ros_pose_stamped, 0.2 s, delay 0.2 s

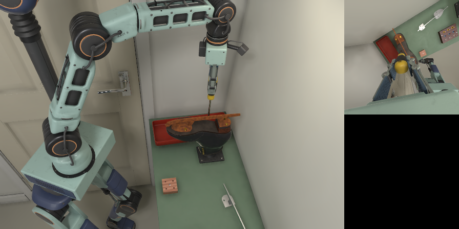R 424 337 1210, 2 0 -100, 24 -97 0, 32. Base. Camera 542 -382 1891, -22 61 -76, 94 34 0
pose: {position: {x: 0.4244, y: 0.3374, z: 1.2100}, orientation: {x: 0.993, y: 0.121, z: 0.013, w: 0.000}}
gripper: {position: 0.0315}
base: {forward: 0.0000, left: 0.0000, turn_left: 0.000}

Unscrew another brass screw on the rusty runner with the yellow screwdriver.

pose: {position: {x: 0.4565, y: 0.3536, z: 1.2108}, orientation: {x: 0.975, y: -0.222, z: 0.011, w: -0.005}}
gripper: {position: 0.0000}
base: {forward: -0.0001, left: -0.0002, turn_left: 0.000}
